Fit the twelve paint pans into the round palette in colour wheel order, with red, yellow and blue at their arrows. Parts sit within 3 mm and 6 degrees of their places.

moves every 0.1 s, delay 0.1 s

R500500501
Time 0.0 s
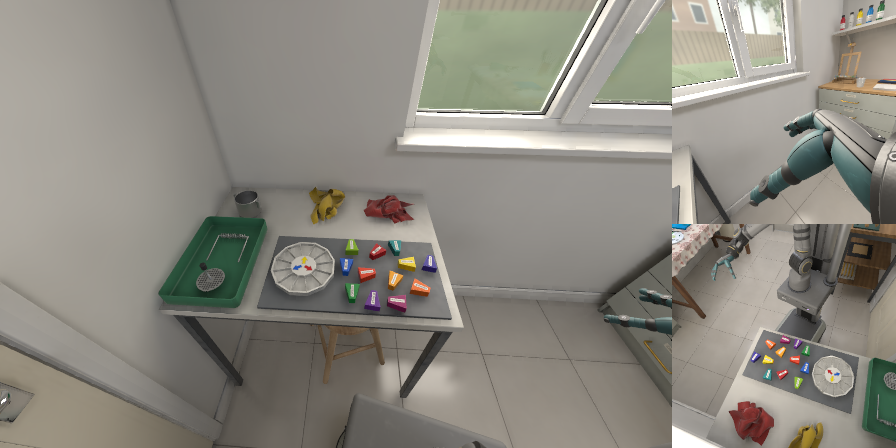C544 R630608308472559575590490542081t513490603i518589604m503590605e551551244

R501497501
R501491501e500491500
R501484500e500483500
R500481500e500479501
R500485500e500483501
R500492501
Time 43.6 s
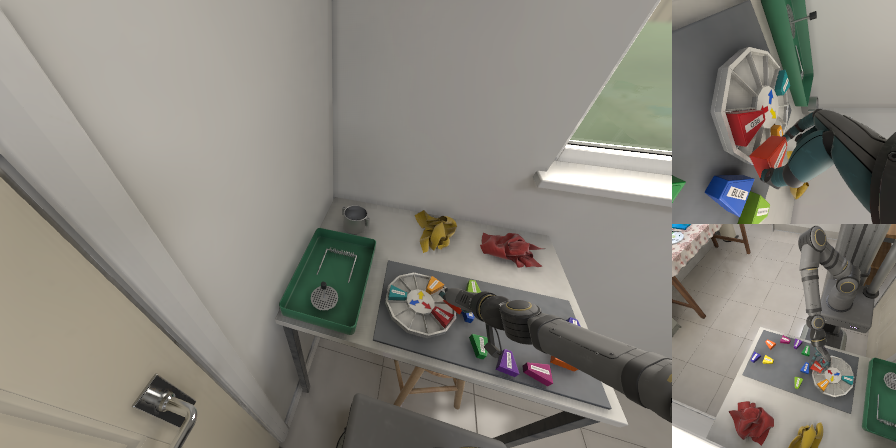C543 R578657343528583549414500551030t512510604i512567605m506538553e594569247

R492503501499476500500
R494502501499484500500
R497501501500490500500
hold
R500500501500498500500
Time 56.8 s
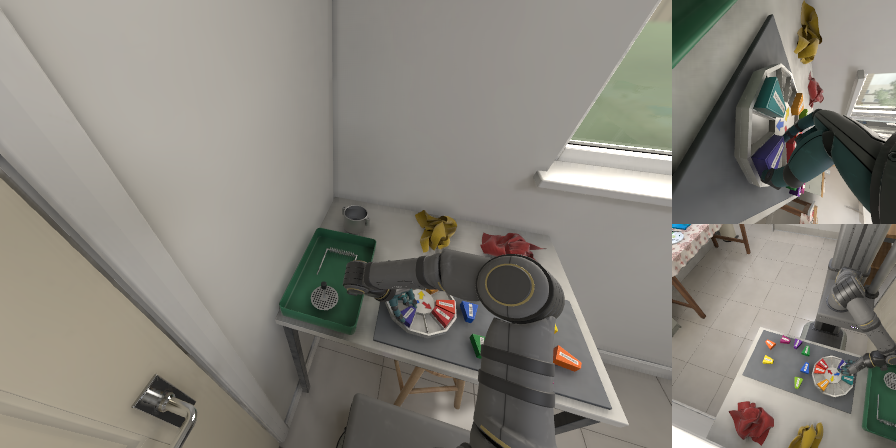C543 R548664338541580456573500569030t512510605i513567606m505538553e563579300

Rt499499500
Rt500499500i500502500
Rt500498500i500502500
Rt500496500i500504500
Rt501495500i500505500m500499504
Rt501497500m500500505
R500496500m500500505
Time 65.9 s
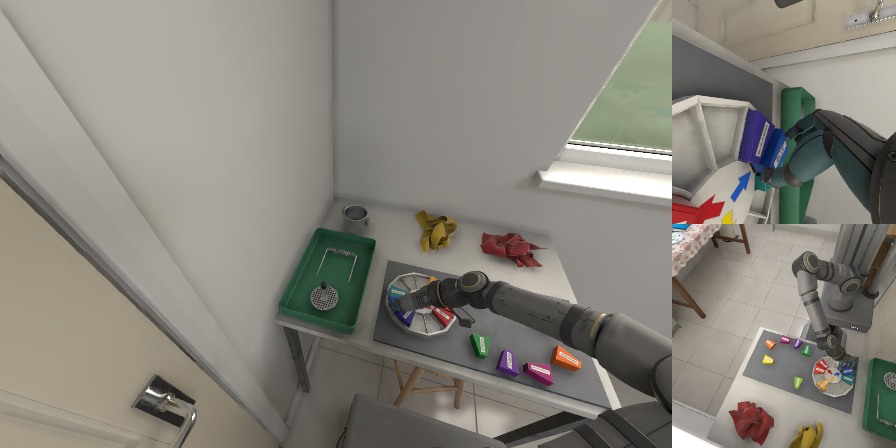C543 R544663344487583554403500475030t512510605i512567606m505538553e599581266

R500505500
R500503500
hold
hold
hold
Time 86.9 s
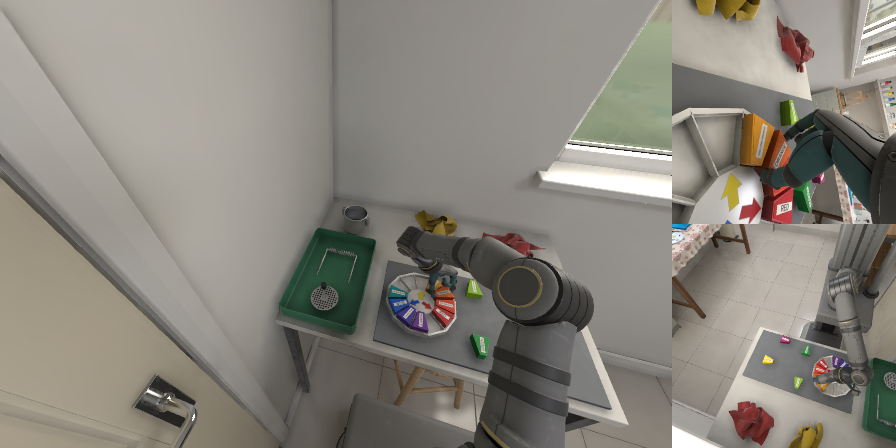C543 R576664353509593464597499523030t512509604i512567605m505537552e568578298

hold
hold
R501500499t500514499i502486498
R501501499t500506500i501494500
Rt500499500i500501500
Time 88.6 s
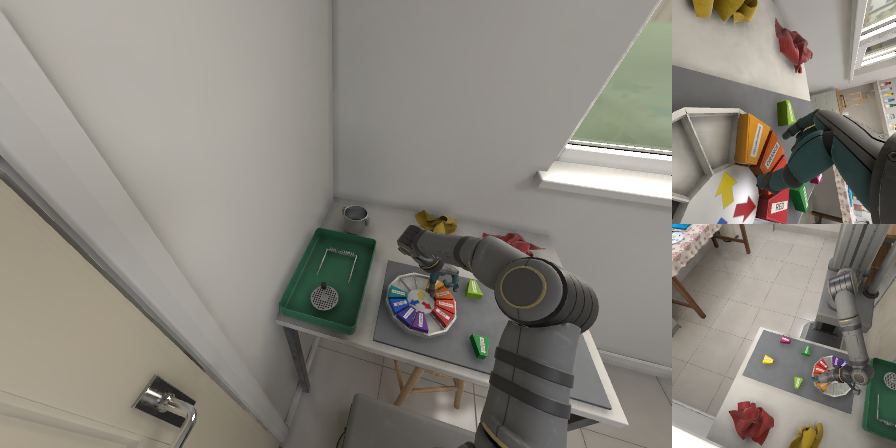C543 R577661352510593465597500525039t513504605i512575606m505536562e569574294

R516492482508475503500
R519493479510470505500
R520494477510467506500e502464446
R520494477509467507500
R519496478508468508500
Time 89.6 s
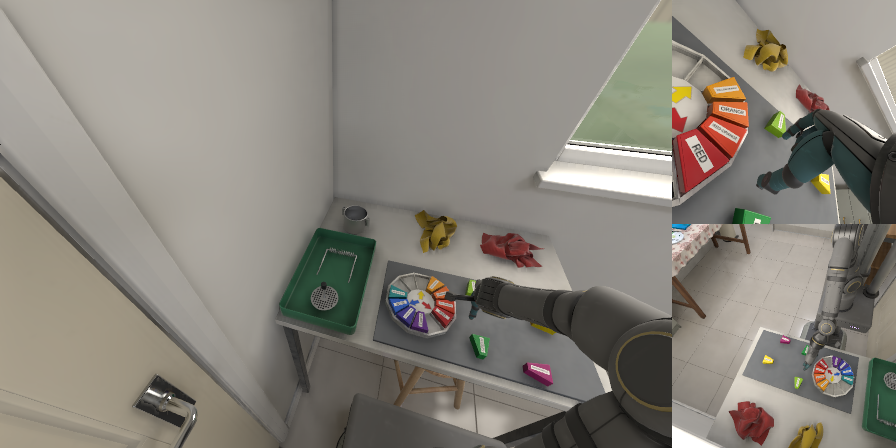C543 R592656337506600498544499590039t513504605i512575606m505537562e566552260

R517498483503473510500
R518499482501471511500
R520499481501469512500
R522499479500467512500
R522500479499466513500
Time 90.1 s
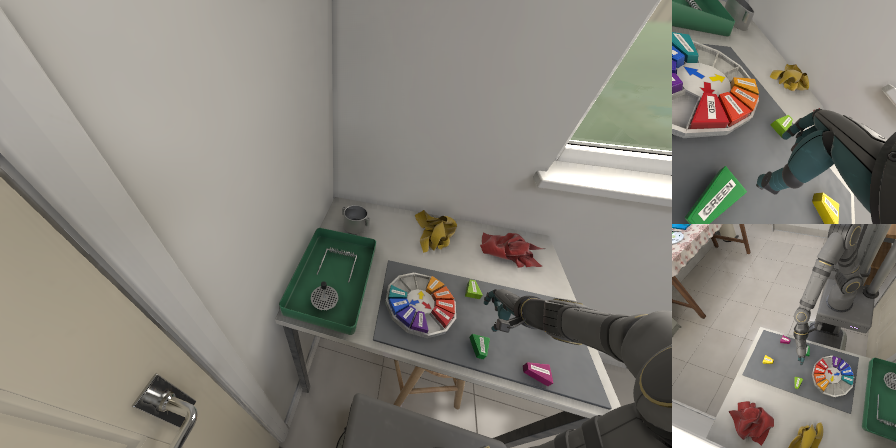C543 R600655329491600501502500600039t513504605i512575606m505537562e573555259

R523500478497465513500
R523502479496465513500
R523502479494465512500
R522503479493465511500
R521502479492464510500
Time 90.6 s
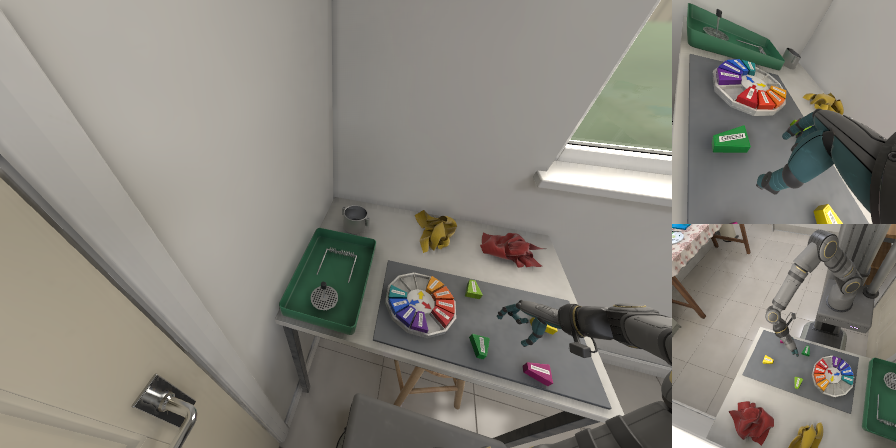C543 R609655320476596487452500587039t513504605i512575606m505537562e589567263

R521503480491465509500
R520503481491466508500
R519503483490468507500
R516502485491472506500
R512501489493478504500
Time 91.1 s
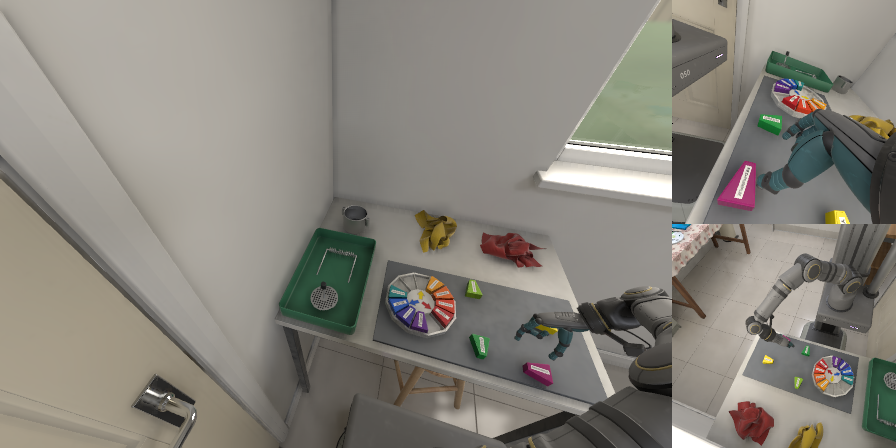C543 R618656310477590462415500552039t513504605i512575606m505537562e598584272

R508501492495486502500
R504501496497492501500
R502500498
R501500499499498500500
hold
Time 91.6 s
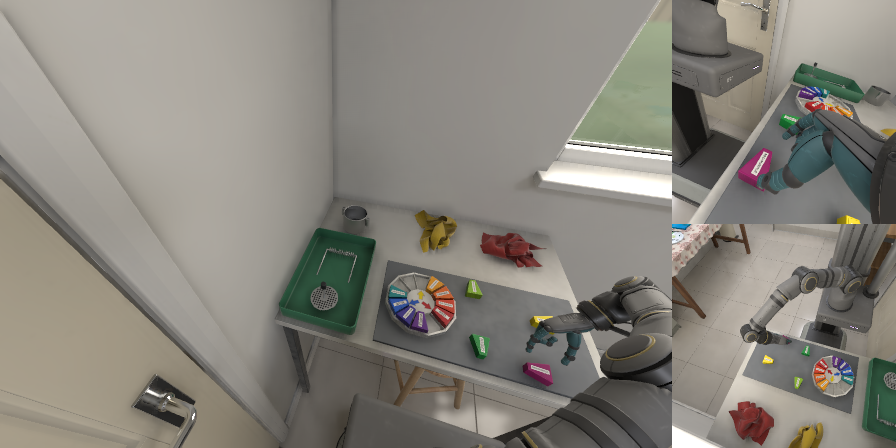C543 R621657307481587453407500537039t513504605i512575606m505537562e599589275

hold
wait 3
R499499501
hold
hold
hold
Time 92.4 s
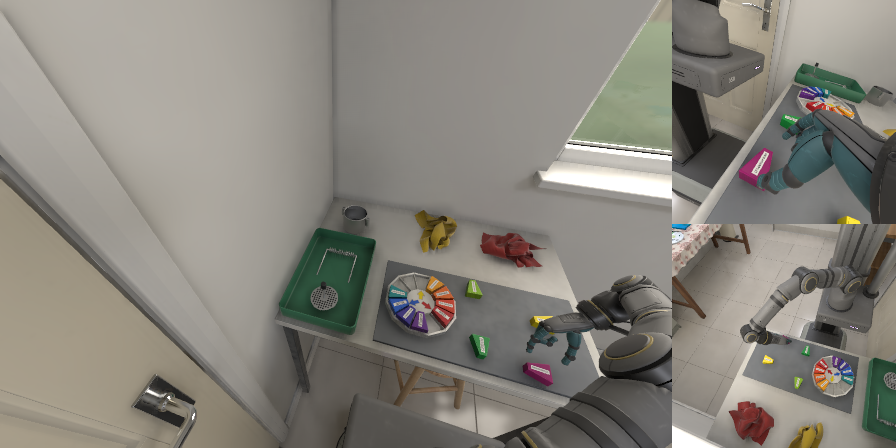C543 R621657307482586453407500536039t513504605i512575606m505537562e599589276

R497508495
R495516489t500502500i501499500
R495522488t500508500i501493500m500500499
R496522490t499504500i500497500m500500501
R497518495t500501500
R499514498t500505500i500495500m500500499
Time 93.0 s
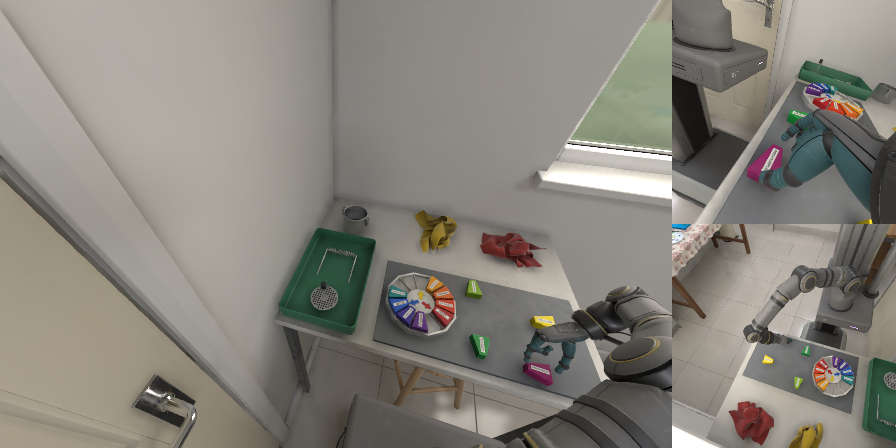C543 R619664304482586453407500536033t513508605i513571606m505536562e600589274

R499509499t500503500i500496500m500501500
R500506500t500498500i500496500m500500501
Rt500503500m500500501
Rt500510499i501492499m500500498
Rt500517498i501487498m500500497
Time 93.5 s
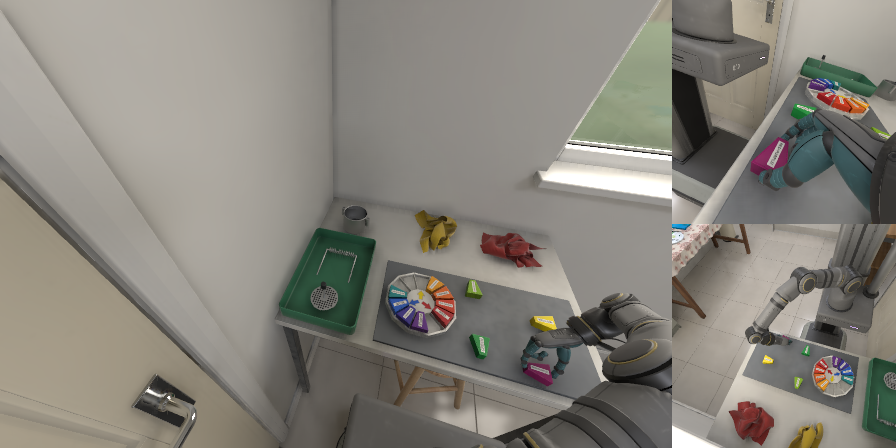C543 R619667303482586453407500536032t513508605i513568606m505537563e600590274

Ri501487498
Rt500517498i501484498m500500497
R500498500t501517498
R500492500m500500497
R499483500
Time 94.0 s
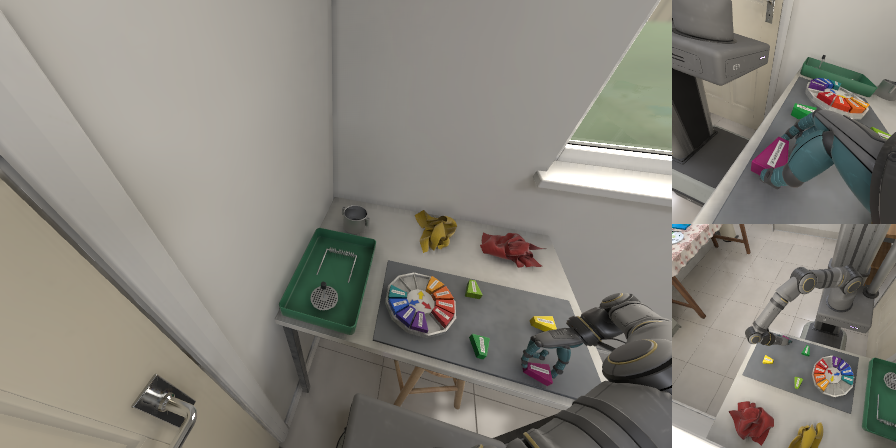C543 R619666303482586453407500536029t513510605i513567606m505537558e600590274

R498475501m500500497
R495470503500502500500
R487475508500507500500
R476482514500513501500m500500498
R462489521500520501500
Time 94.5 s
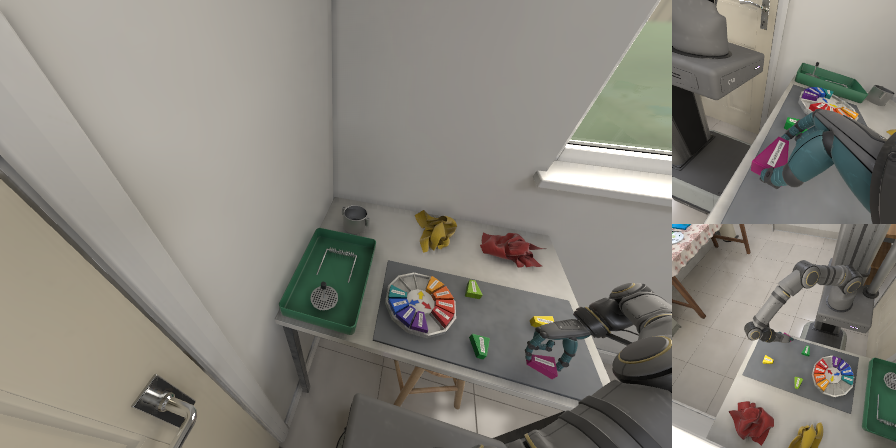C543 R615656306479587455410500543029t513510605i513567606m505537554e597582272

R451492526500526500500
R444494530500529500500
R442497531500531500500
R441500531500531501500
R441502531500531501500
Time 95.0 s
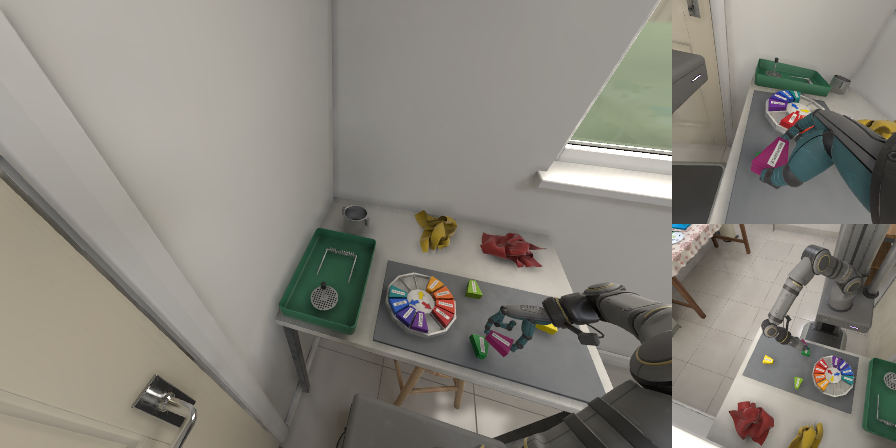C543 R591654318462586467434500575029t513510605i513567606m505537553e588568268

R443505531500531500500
R446507529500530500500
R453507524500526500500
R461507519500521500500
R474505513500514500500
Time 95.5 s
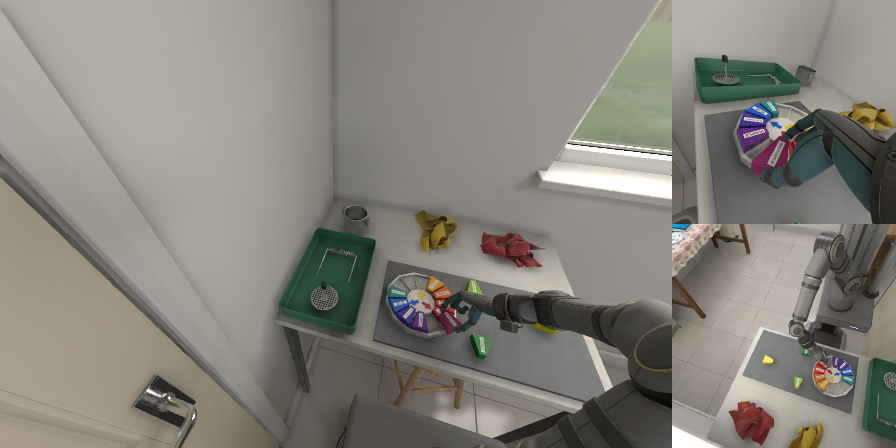C543 R569657331452586484470501595029t513510605i513567606m505537553e579560266

R484503508500508500500
R493501505501504500500
hold
R499500501
hold
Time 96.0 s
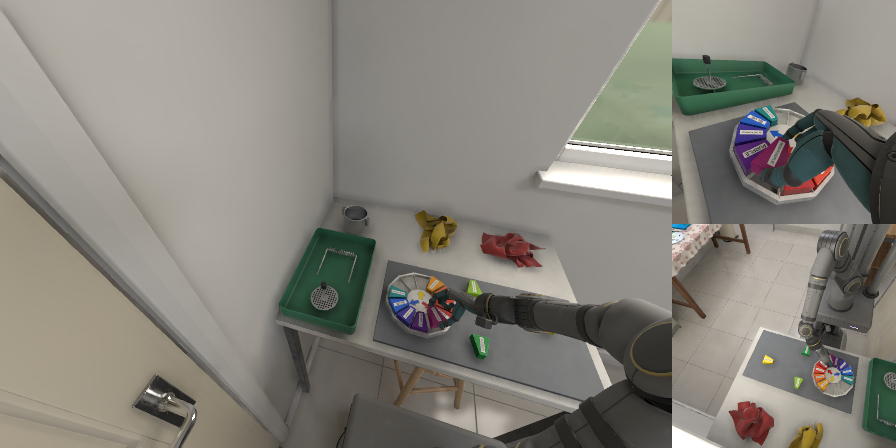C543 R564658333451586489477500597029t513510605i513567606m505537553e578559266

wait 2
R500501500
R500503500
R500505500
R501507500
R501507500
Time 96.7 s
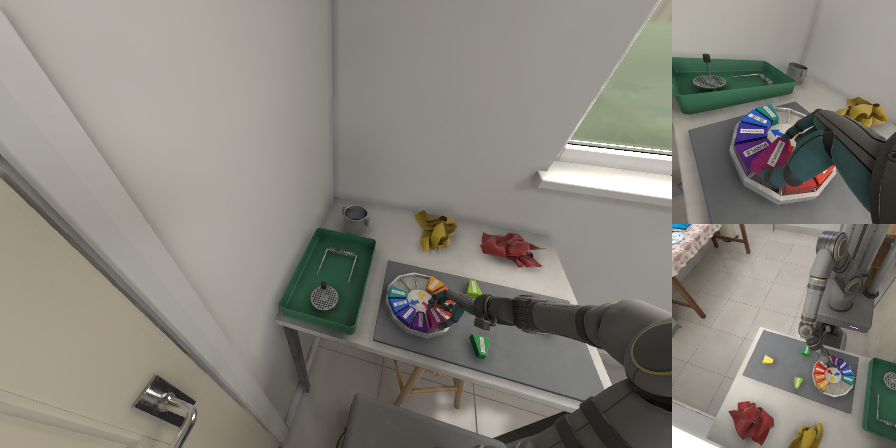C543 R564659333451586489477500597029t513510605i513567606m505537553e579560267

R501507500
R500507500
R500507500
R500507500
R500506500
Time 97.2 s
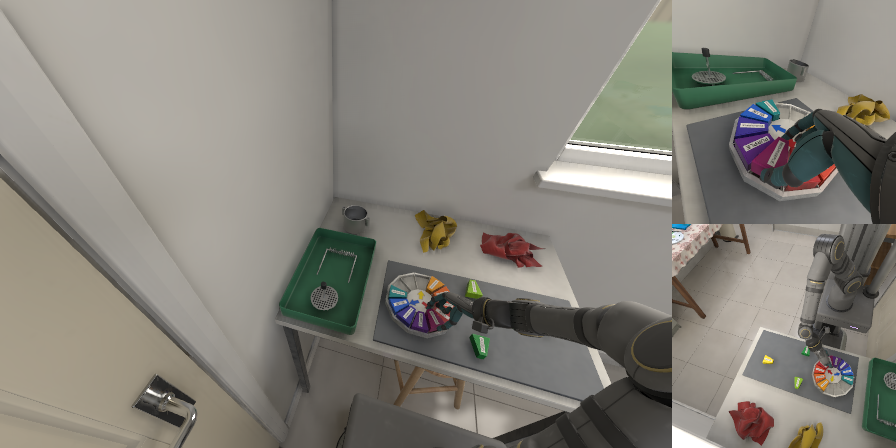C543 R564663333451586489477500597029t513510605i513567606m505537553e581562268

R500506500
R501505500
hold
R500502500
hold
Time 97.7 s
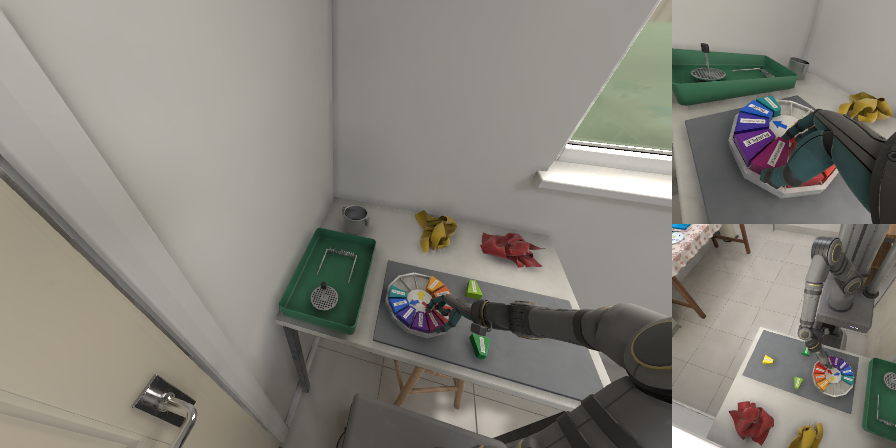C543 R564665333451586489477500597029t513510605i513567606m505537553e582563268

hold
hold
Rt500509499i501491499
R501500501t500501500i500499500
Rt500499500i500501500
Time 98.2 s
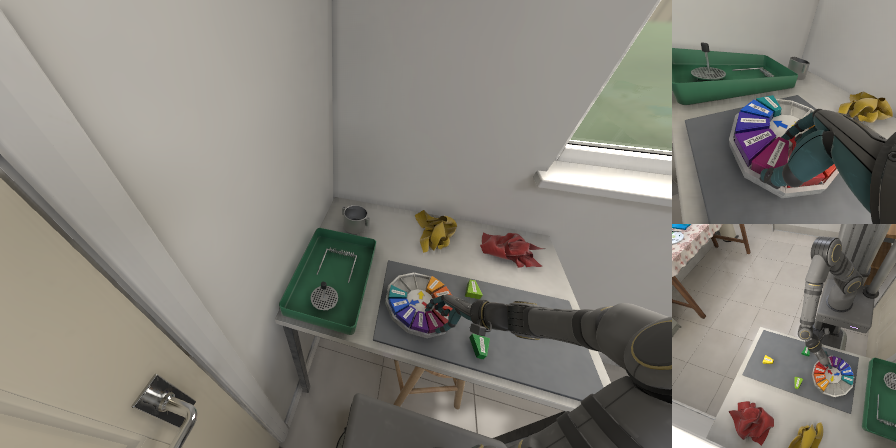C543 R564665333451586489477500597030t513509605i513568606m505537553e582563268

Rt500499500i500501500
R500500500t500498500i500502500
Rt500498500i500502500
Rt500495500i500506500m500500503
Rt500496500i500504500m500500505
Rt500498500m500500505
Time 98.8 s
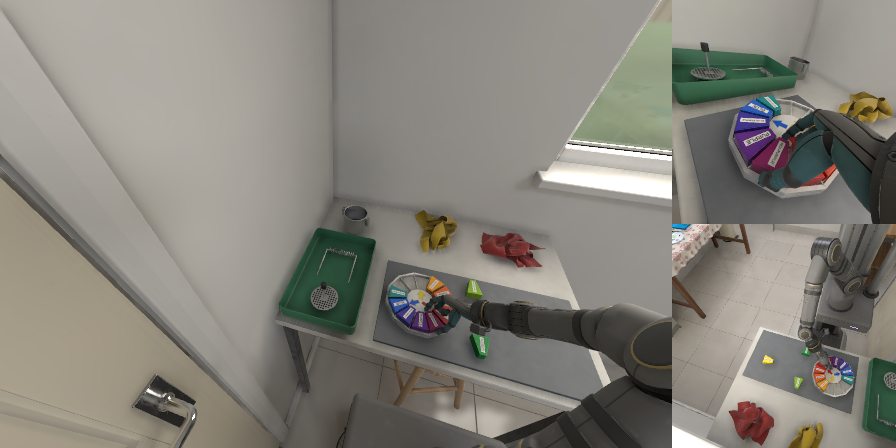C543 R564665333451586489477500597039t513504605i512574606m505537556e583563268

R500497500m500500505
R500492500m500500504
R503486499500501500500m500500503
R507482497500503501500
R516481492500507502500
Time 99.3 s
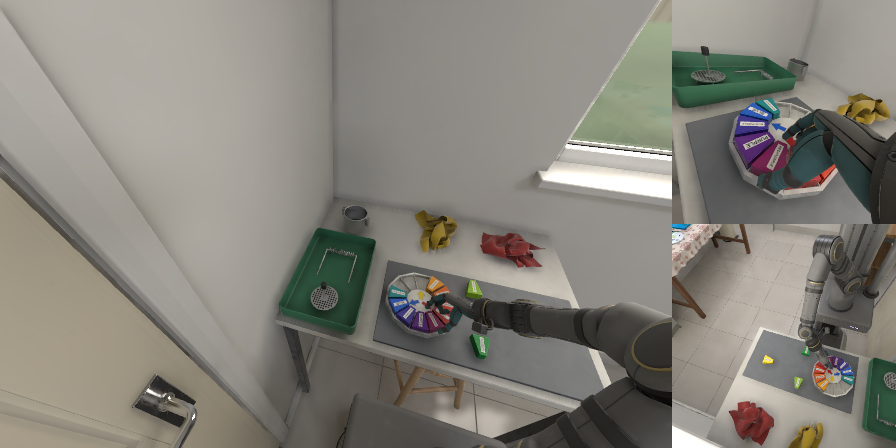C543 R565661332451586489478500598039t513504605i512574606m505537562e580561267

R527483485499512503500
R538487479499516504500
R545490474499520505500
R549493473500521505500
R550498472500522505500
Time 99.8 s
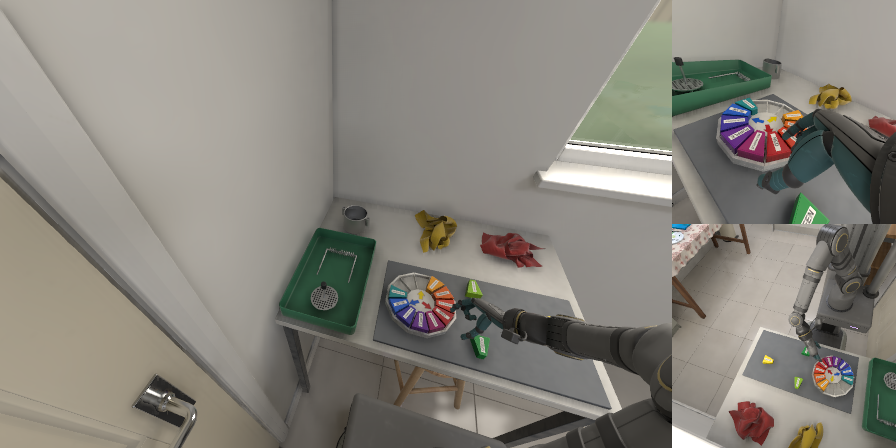C543 R581655324445583501502500600039t513504605i512574606m505537562e578557259

R546502474500520504500
R539504478500517504500
R529504483500513503500
R519503489500509502500
R511502494
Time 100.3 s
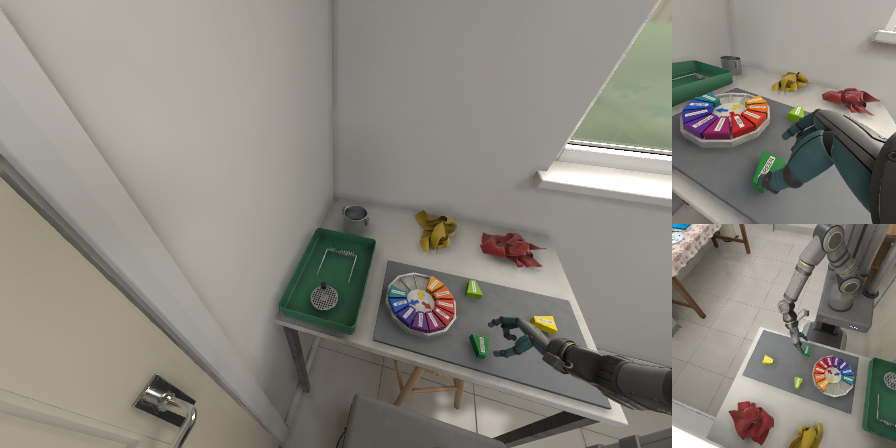C543 R596656316442580516526500596039t513504605i512574606m505537562e581558254

R505501498500502500500
R502501500
hold
hold
hold
R492508503t500501500
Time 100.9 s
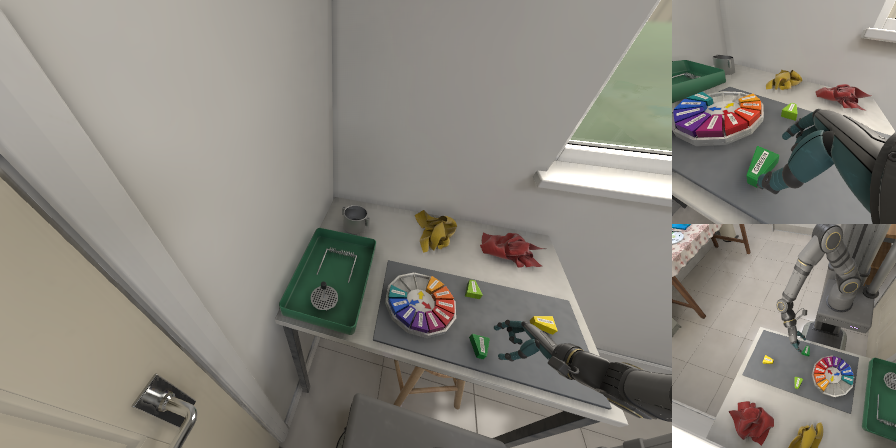C543 R598657315442580517528500596039t513504605i512574606m505537562e581559254

R486516505t500506500i500495500m500500499
R483521505t500500499i500501500m500500501
R487521504t500505500i500496500m500500499
R492518502t500501500i500499500m500500501
R497514501t500503500
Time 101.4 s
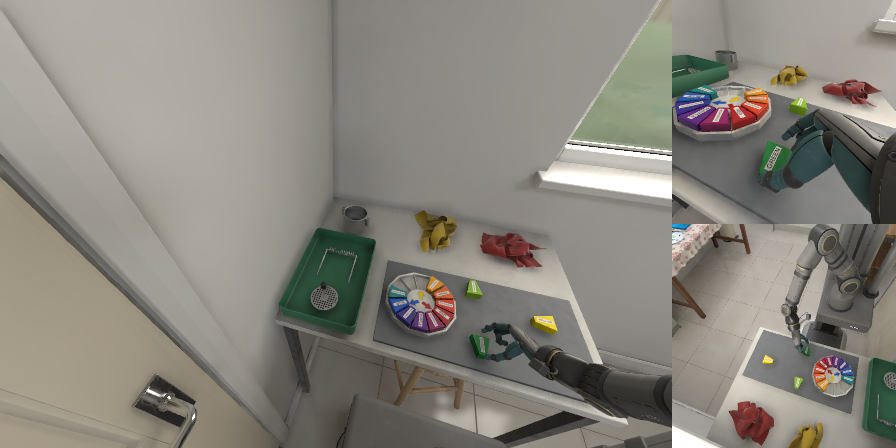C543 R592664316442580517528500596033t513508604i512571606m505537562e585562255

R499510501t500508500i501493500m500500499
Rt500504500i500496500m500500501
Rt500501500i500500499m500500501
Rt500507500i500495500m500500499
R500501500t500513499i501489499m500500497
Rt500516498i501486499
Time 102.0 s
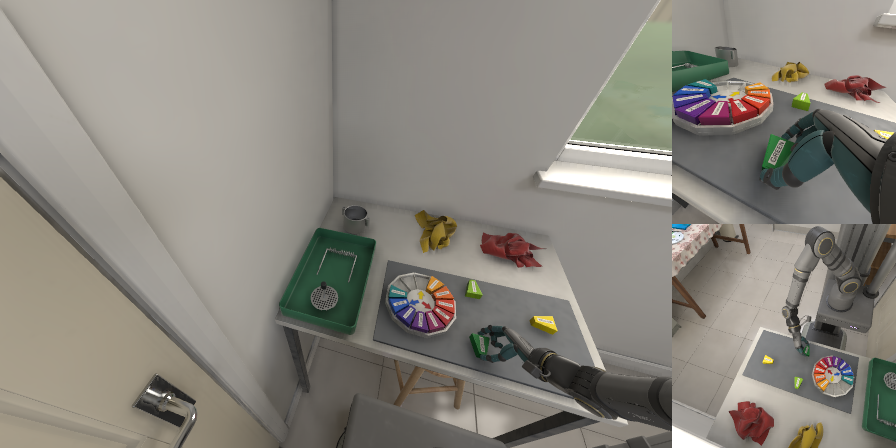C543 R592667317442580517528500596030t513510605i513569605m505537562e587563255

Rm500500497
R500499501t500516497i501485498m500500497
R500493501i501484498
R500484501m500500497
R499475501500499500500
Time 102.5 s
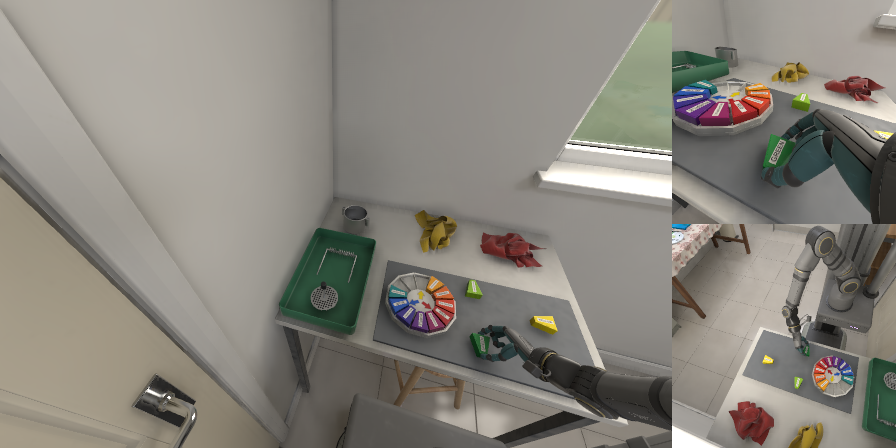C543 R592665317442580517528500596028t512512604i512569605m505537557e585562255

R497470504500497500500
R489475512500492500500t501516498m500500498
R481482522500486501500
R470489534500479501500
R462492544500473501500m500501498
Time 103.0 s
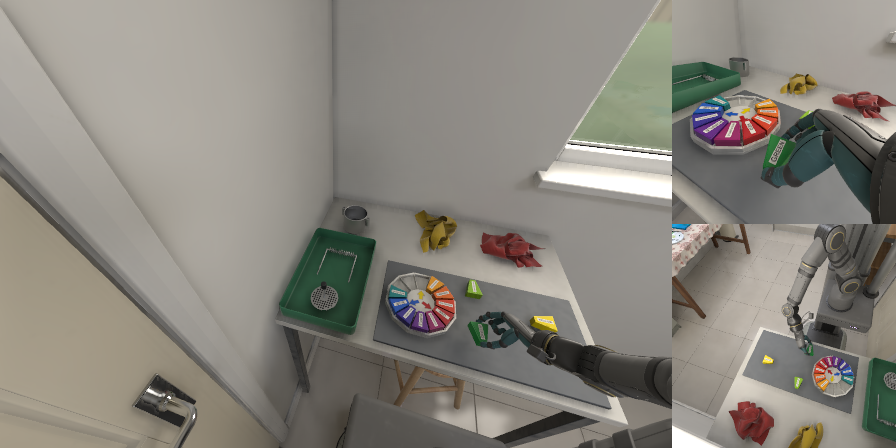C542 R585655326440580508514500599029t512512604i512569605m505537554e579558261

R455495549500469500500
R453497551501468500500
R452500552501467500500
R452502551501467500500
R453505550500468500500
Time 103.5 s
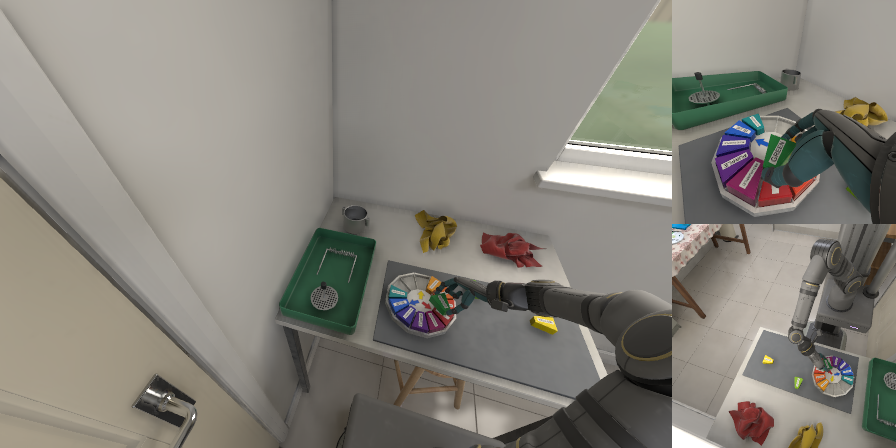C543 R566654344443580479466500594029t512512604i512569605m505538552e583567275

R455507547500470500500
R462507540500475500500
R470506532501480500500
R481504521501487500500
R489503512501493500500
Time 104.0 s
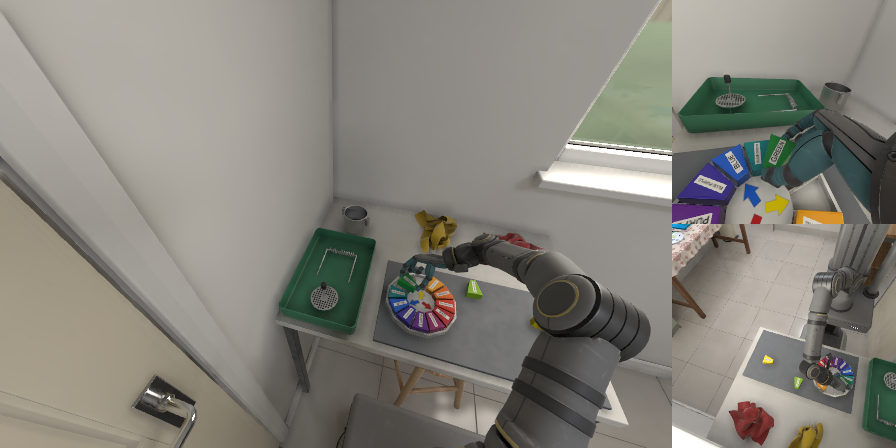C543 R551657359455580460434500575029t512512604i512569605m505538552e580582293

R495501506500497500500
hold
hold
R500499500501500500500
hold
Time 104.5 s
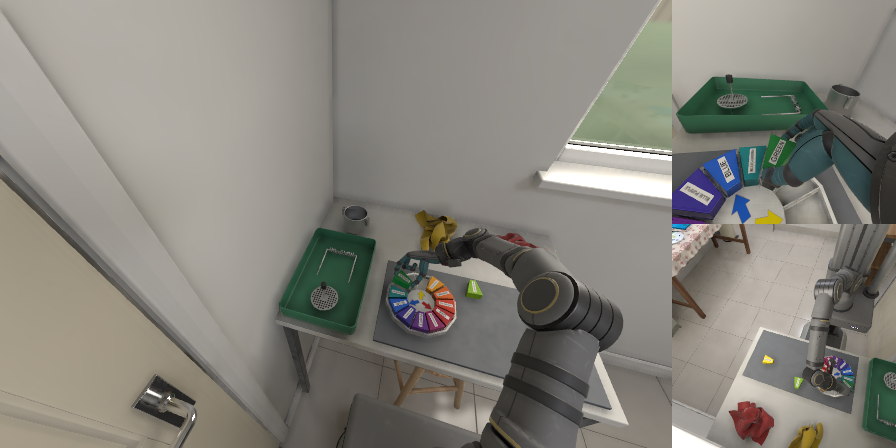C543 R549658361456580459432500573029t512512604i512569605m505538552e579583295

hold
hold
R501501500
R501503499
R501505499
R500506499
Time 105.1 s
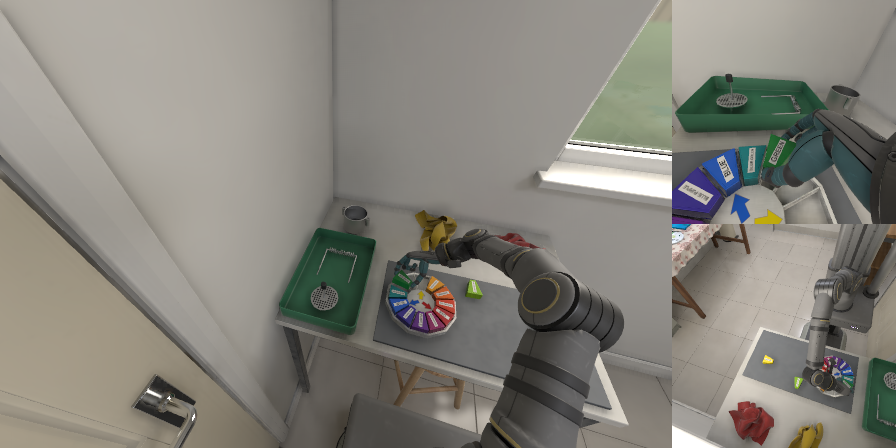C543 R550659361456580459432500573029t512512604i512569605m505538552e579584295

R500507500
R500507500
R501507500
R501506500
R500506500
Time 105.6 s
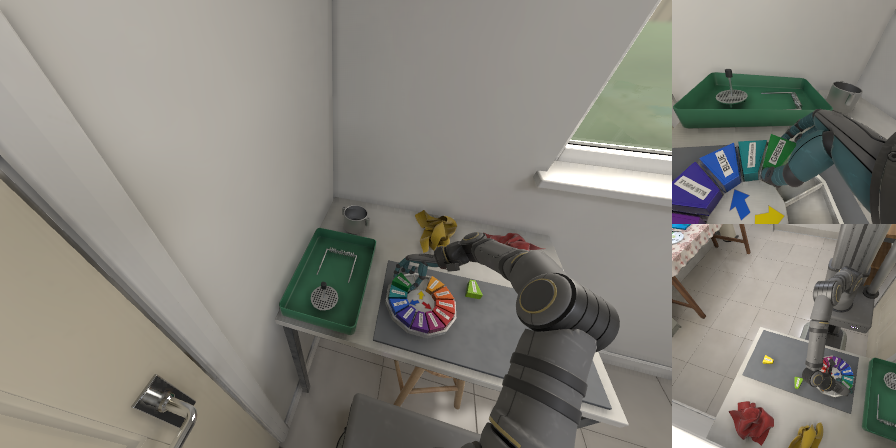C543 R550662361456580459432500573029t512512604i512569605m505538552e580586296

R500507500
R500507500
R501506500
R500504500
hold
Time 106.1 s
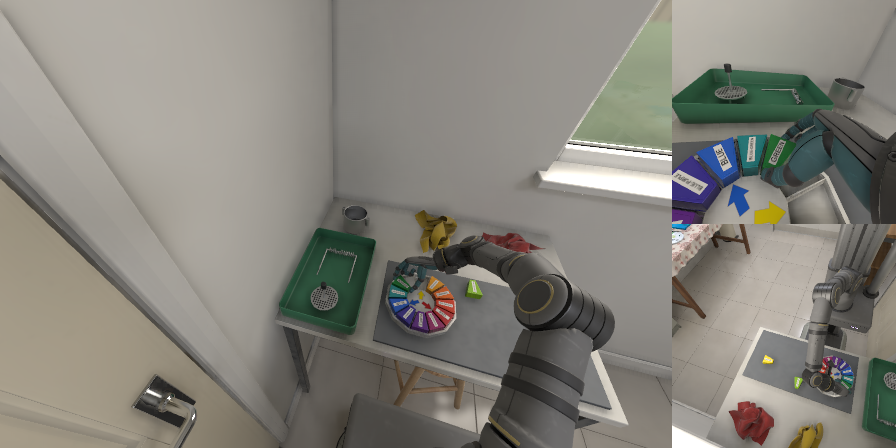C543 R550665361456580459432500573029t512511605i512568605m505538552e580587297

hold
hold
R500500500t502511499i501490499
Rt500503500i500498500
Rt500499500i500501500
R500500500t500499500i500501500
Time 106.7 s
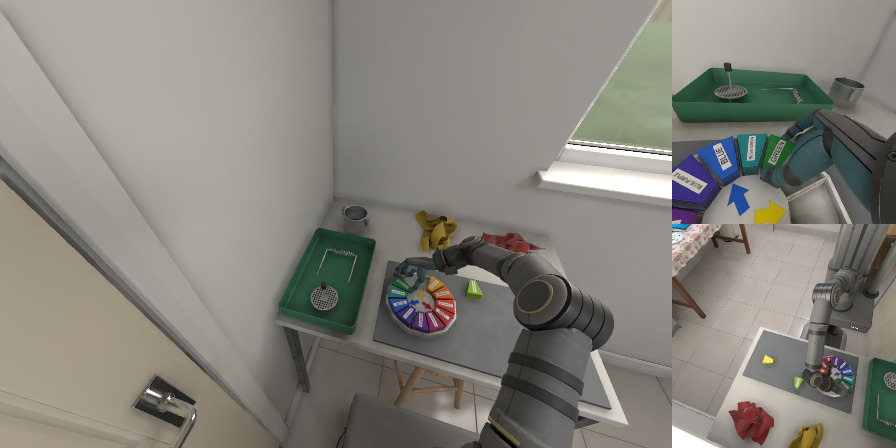C543 R549665361456580459432500573031t513510605i512569605m505538552e580587297

Rt500498500i500502500
Rt500498500i500502500
Rt500494500i500505500m500499502
Rt500495500i500504500m500499506
Rt500497500i500502500m500498506
R501497500m500499506
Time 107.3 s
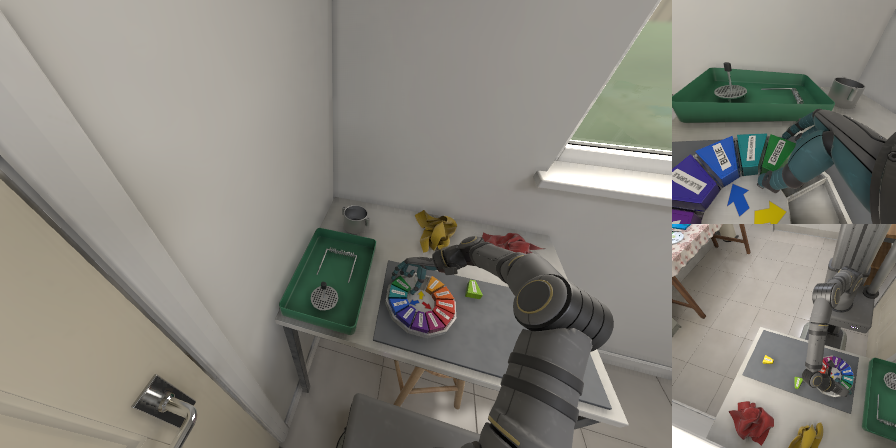C543 R549665361456580459432500573039t513504605i512575605m505536557e580587297

R501492500m500500504
R504486499500502500500m500501503
R509482499500505499500
R521482498502511498500
R536484497503518496500
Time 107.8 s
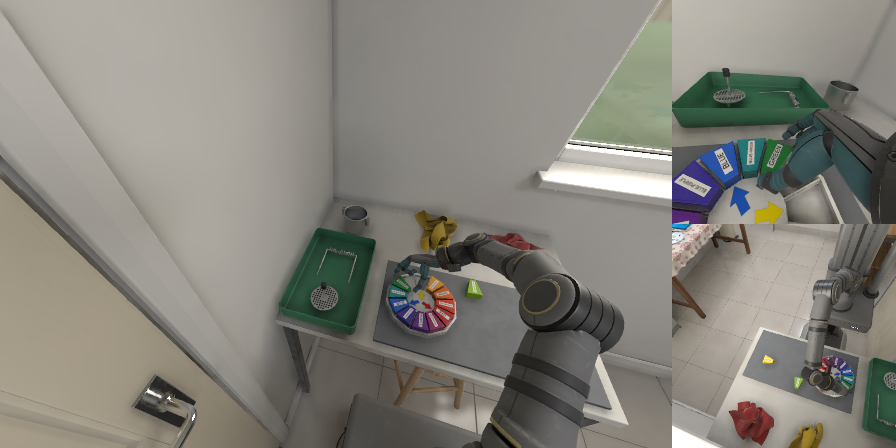C543 R552660360454581462436500577039t513504605i512575605m505537562e580583294

R550487496504524494500
R561488496504529492500
R566491496504532491500
R568493496503534490500
R567497496502534490500
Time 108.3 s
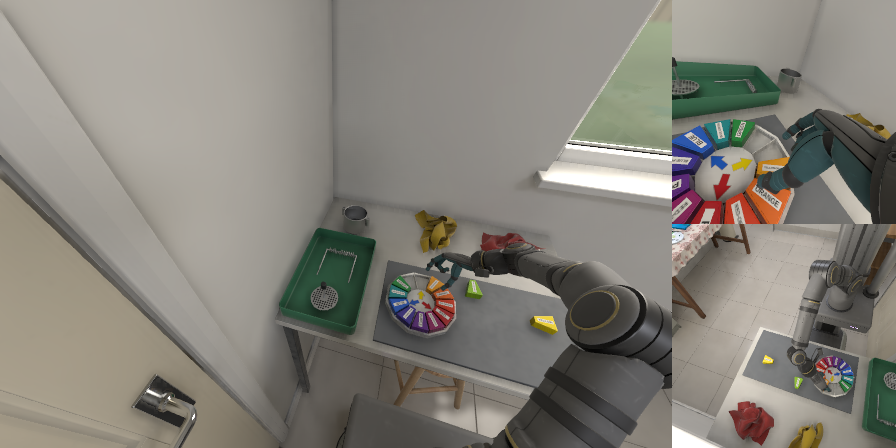C543 R577655360453588487474500597039t513504605i512575605m505537562e584572281

R565500496501533490500
R560502496500530490500
R551503497500525492500
R539503498500519494500
R525502499500513496500
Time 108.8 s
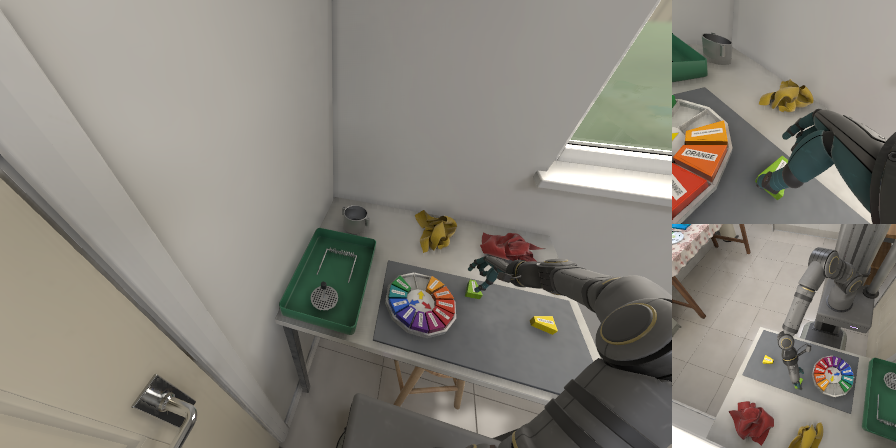C543 R602656359463593506516500599039t513504605i512575605m505537562e584569275

R514501500
R506500500499503498500
hold
R501500500500501499500
R500500500
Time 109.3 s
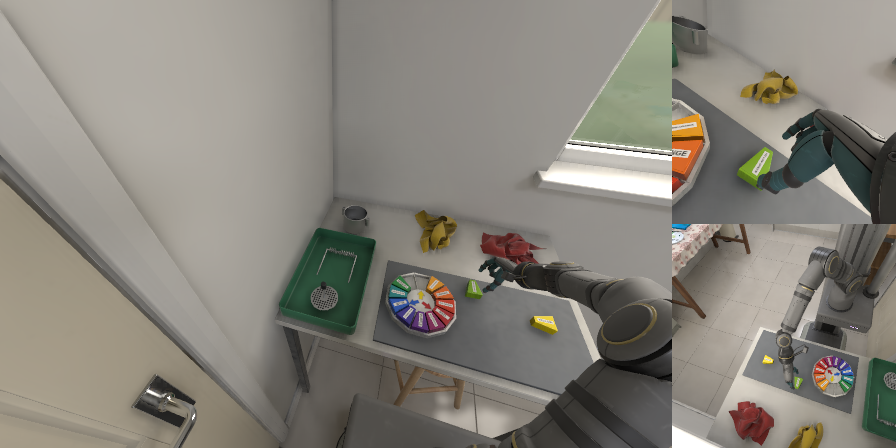C543 R606656359467594507522500597039t513504605i512575605m505537562e584568275

hold
hold
hold
R496508501i500499500
R493516501t500505500i501495500m500500499
R492522502500501501500t500499500i501500500m500500501
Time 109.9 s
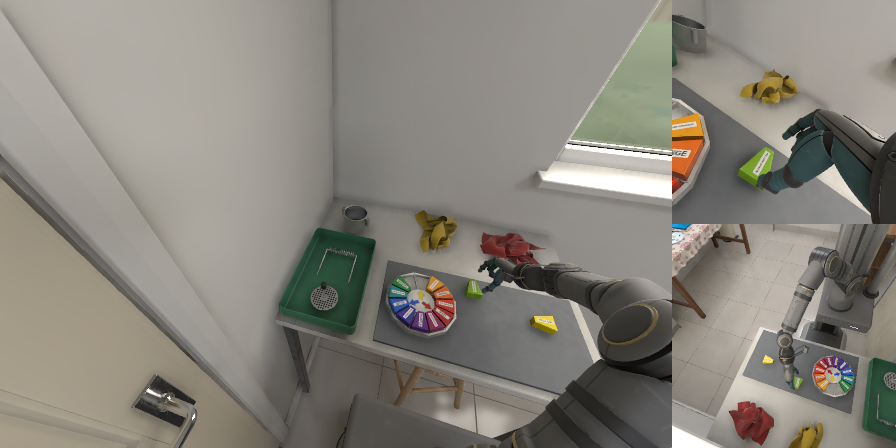C543 R605659359467594508523500597038t513505605i513573605m505537562e585569276

R494522501t500505500i500495500m500500499
R496518501t500501500i500498500m500500501
R498514500
R500509500t500506500i500494500m500500499
R500506500t500503500i500496500m500500501
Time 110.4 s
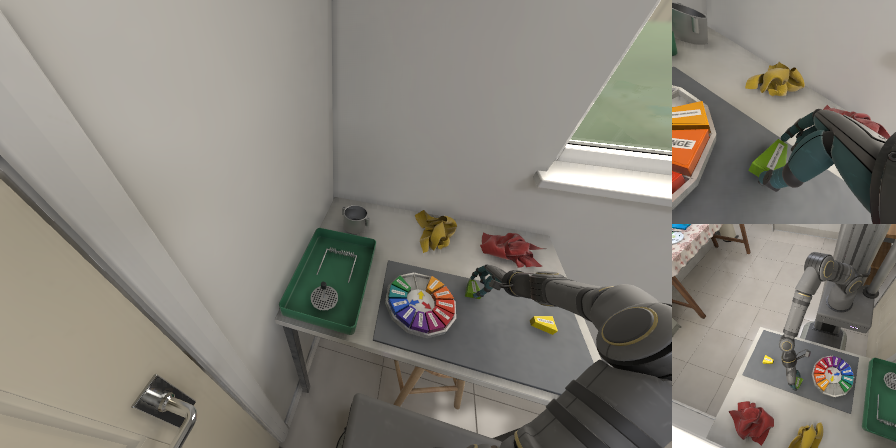C543 R603666359466594508524500597032t513508605i513569606m505537562e588573276

Rt500499500i500499500
Rt500505500i500495500m500500499
Rt500511499i501489499m500500497
Rt500515498i501485497
Rm500500497
R500498500t501517498i501484497m500500497
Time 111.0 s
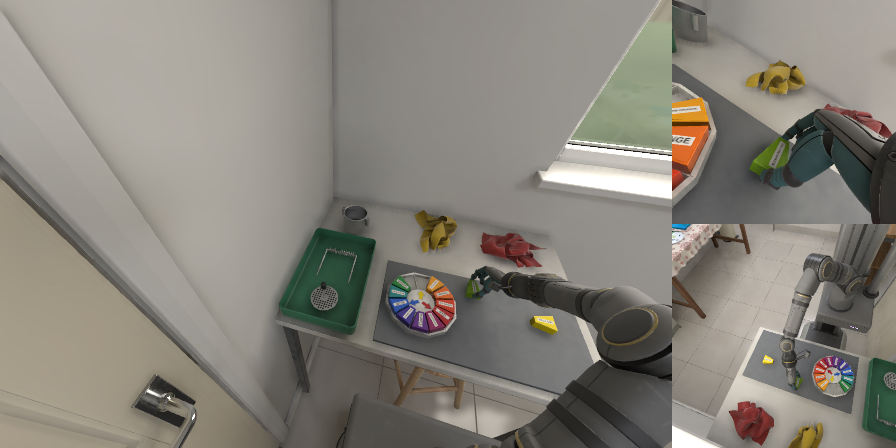C543 R603667359466594508524500597030t513509604i513566605m505537559e588573277

R501492500
R500483500m500500497
R500475500500501500500
R498471500500503500500
R495476500500508500500m500500498
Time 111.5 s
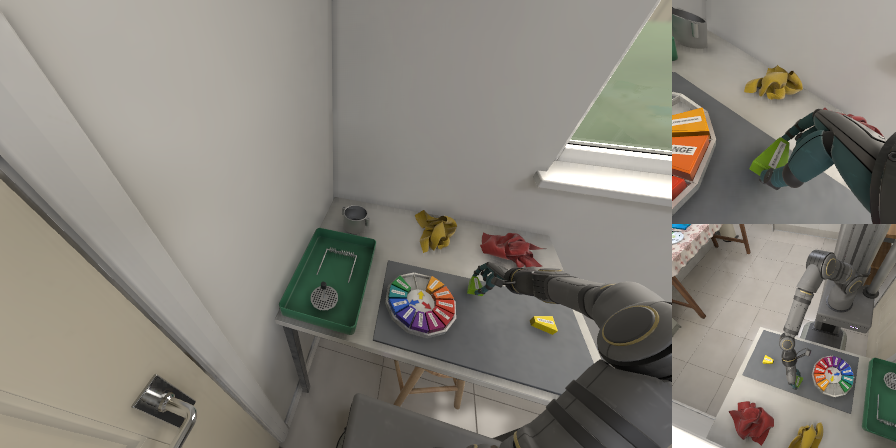C543 R603660359466594509525500597030t513509605i512566605m505537556e585569275

R490484501500515500500
R485491501500523500500
R481495501500530500500m500501498
R479496499500534500500
R477497499500536500500
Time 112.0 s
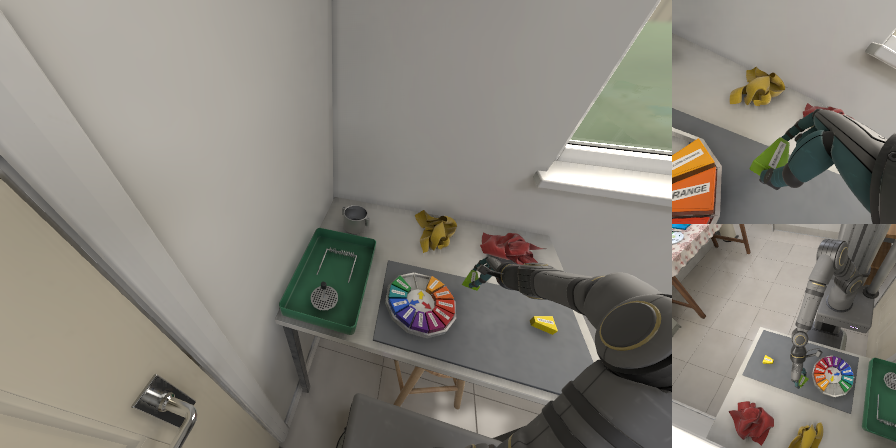C543 R596655360471594520556500583030t513509605i512566605m505538553e576561273

R478497500499536500500
R477497501500536500500e466490511
R477497501500536500500
R477498500500536500500
R477499501499536500500
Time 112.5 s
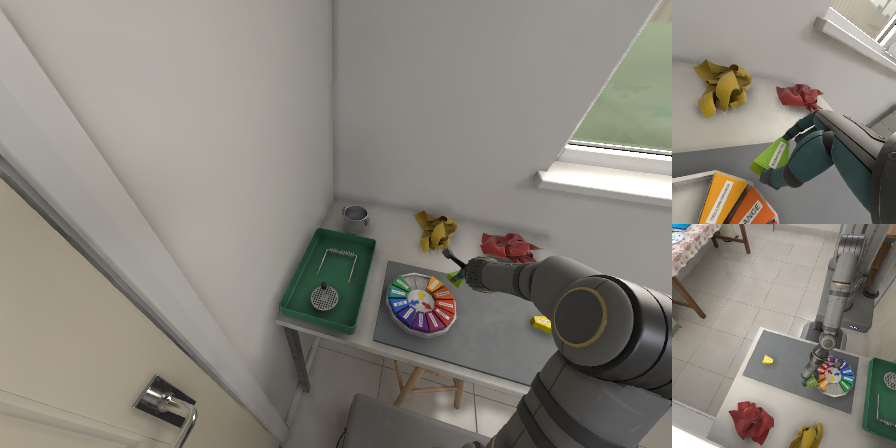C543 R587654361485593532591500541030t513509605i512566605m505538552e563557276

R477500501499536500500
R476501501499536500500
R477500501499536500500
R476501502499536500500
R477501502500536499500
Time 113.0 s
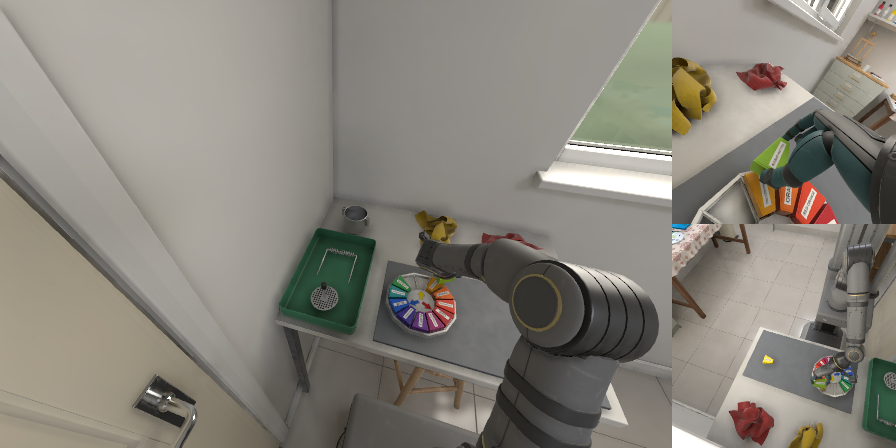C543 R577654362504594535599501488030t513509605i512566605m505538552e558562286

R477502502500536499500
R477502502500536500500
R477503502500536500500
R478503502499536500500
R478504503499536500500
